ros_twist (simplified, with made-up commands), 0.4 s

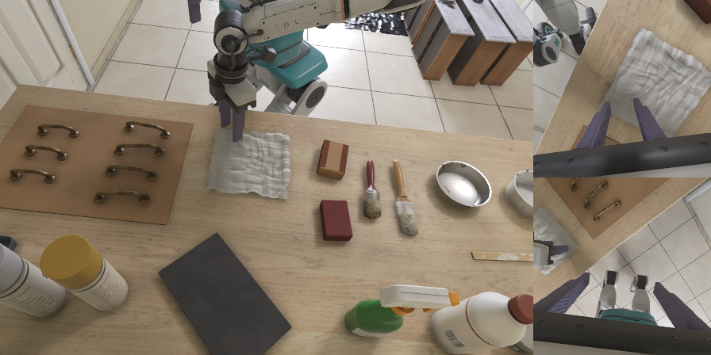R 366 69 250, 0 0 -100, 0 -100 0, 128. L 397 309 54, 1 0 -100, 12 99 0, 46. Camera 728 748 666, -41 -37 -83, -75 65 8

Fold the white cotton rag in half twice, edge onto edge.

right_twist: {linear: {x: 0.000, y: 0.000, z: 0.000}, angular: {x: 0.00, y: 0.00, z: 0.00}}
right_gripper: {position: 0.128}
left_twist: {linear: {x: 0.018, y: 0.146, z: 0.109}, angular: {x: 0.00, y: 0.00, z: -1.25}}
left_gripper: {position: 0.032}
